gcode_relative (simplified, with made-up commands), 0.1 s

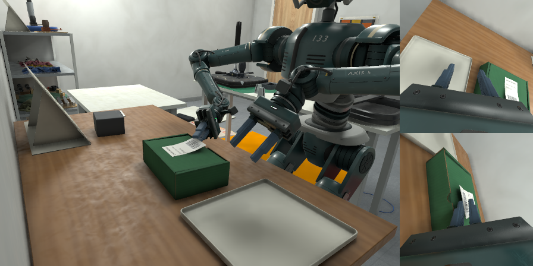R 493 -25 96, 74 61 -28, 35 1 94, 12. L 508 234 165, 74 0 -68, 18 -96 20, 55. Base. Camera 859 675 399, -44 -83 -34, -89 46 3

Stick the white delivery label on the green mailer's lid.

T1 G91 G1 X-7.4 Y0.0 Z0.4
